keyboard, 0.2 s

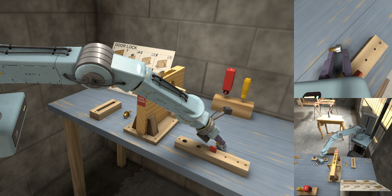R 293 438 594, 72 69 7, 31 -22 -92, 21. Base. Camera 486, 2 42 91, 100 -5 0

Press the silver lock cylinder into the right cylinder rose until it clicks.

> d4 f11
